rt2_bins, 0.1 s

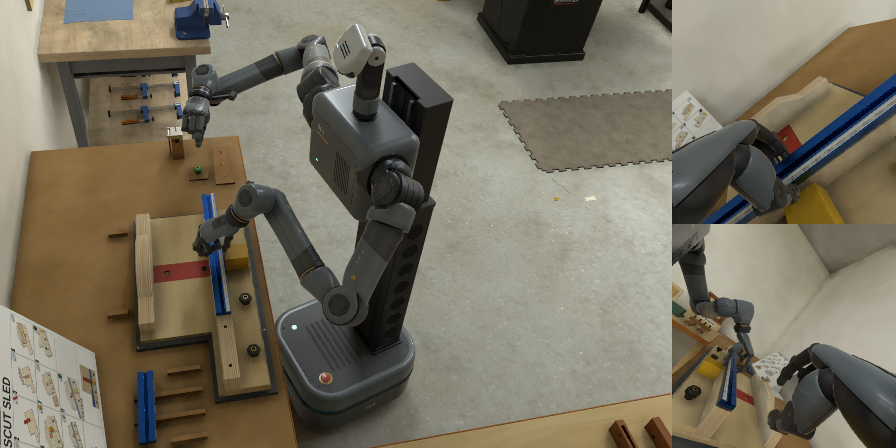R 373 -348 208, 38 55 -74, 42 61 67, 20, tips 17 21 124, 26 71 125, 6 44 75, -13 40 67. L 452 -37 102, 0 -2 -100, -95 30 0, 31, tips 17 -23 123, 26 -71 124, 6 -71 124, -14 -43 56. Base. Camera 848 1090 1454, -39 -57 -72, -87 49 8

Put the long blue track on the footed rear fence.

0 128 128 128 128 128 128 201 128 128 128 128 128 128 128 128 128 128 128 128 128 128 127 128 128 128 212 128 128 128 128 128 128 128 128 128 128 128 128 128 128 128
